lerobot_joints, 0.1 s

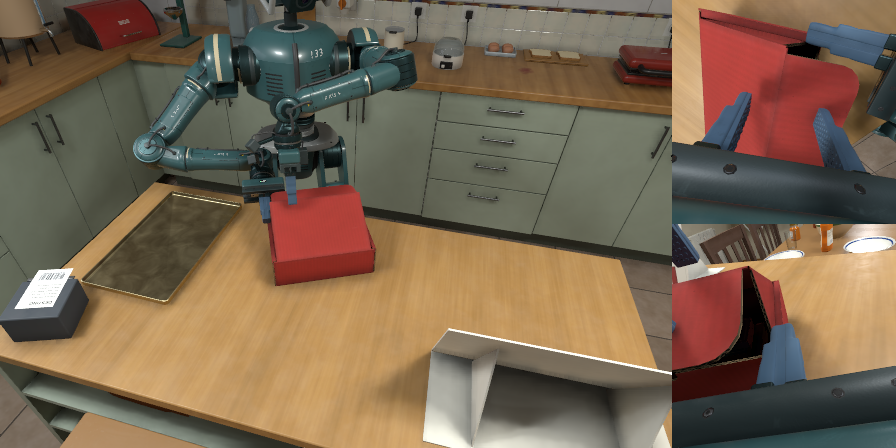R joints 48 42 -89 125 -28 -83 92, 480 -124 93, 97 1 -23, 1 -100 2, 0. L joints 104 4 -102 84 91 -77 -10, 487 -56 163, 25 -1 -97, -97 1 -25, 63. Torso joints 421. Base. Camera 1371 -95 778, -77 13 -63, 17 99 0
{"right_j1.pos": 48.4, "right_j2.pos": 41.9, "right_j3.pos": -89.0, "right_j4.pos": 124.9, "right_j5.pos": -27.9, "right_j6.pos": -83.0, "right_j7.pos": 91.5, "right_grip.pos": 0, "left_j1.pos": 103.8, "left_j2.pos": 4.2, "left_j3.pos": -101.8, "left_j4.pos": 84.3, "left_j5.pos": 90.8, "left_j6.pos": -77.5, "left_j7.pos": -10.3, "left_grip.pos": 57, "t1.pos": 420.6, "forward.pos": 0.0, "left.pos": 0.0, "turn_left.pos": 0.0}

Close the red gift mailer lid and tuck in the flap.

{"right_j1.pos": 47.9, "right_j2.pos": 41.7, "right_j3.pos": -89.3, "right_j4.pos": 123.9, "right_j5.pos": -27.8, "right_j6.pos": -82.3, "right_j7.pos": 91.9, "right_grip.pos": 0, "left_j1.pos": 103.5, "left_j2.pos": 5.3, "left_j3.pos": -102.2, "left_j4.pos": 84.5, "left_j5.pos": 90.4, "left_j6.pos": -77.4, "left_j7.pos": -9.6, "left_grip.pos": 57, "t1.pos": 420.2, "forward.pos": 0.1, "left.pos": 0.2, "turn_left.pos": 0.0}
